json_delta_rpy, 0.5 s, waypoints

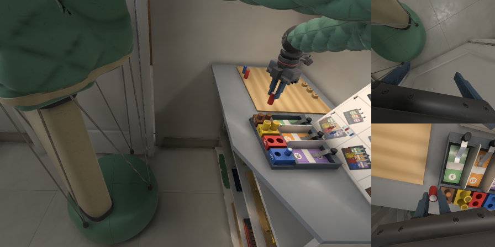R 465 -571 900, 0 0 -100, -43 -90 0, 21. L 14 352 656, 0 0 -100, 0 100 0, 110. Base. Camera -295 -707 1306, 61 44 -65, 63 -77 7

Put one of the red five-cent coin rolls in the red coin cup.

{"right": {"position": {"x": -93.3, "y": -67.0, "z": 18.3}, "rotation": {"roll": 0.1, "pitch": 0.0, "yaw": -0.3}, "grip": 0.00}, "left": {"position": {"x": -0.2, "y": -0.3, "z": 0.2}, "rotation": {"roll": -0.1, "pitch": 0.0, "yaw": 0.0}}}
